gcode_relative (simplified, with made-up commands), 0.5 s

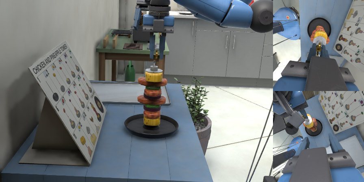R 617 -92 328, 22 51 -83, 92 -40 0, 69. L 608 54 257, 0 -1 -100, 98 -18 1, 19. Base. Camera 834 1134 474, -14 -94 -30, -99 14 3

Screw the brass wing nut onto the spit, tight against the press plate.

T2 G91 G1 X3.8 Y-0.8 Z-2.9 A0.4 B0.3 C0.0 S13.1
M100 (base) -0.3 0.1 0.0
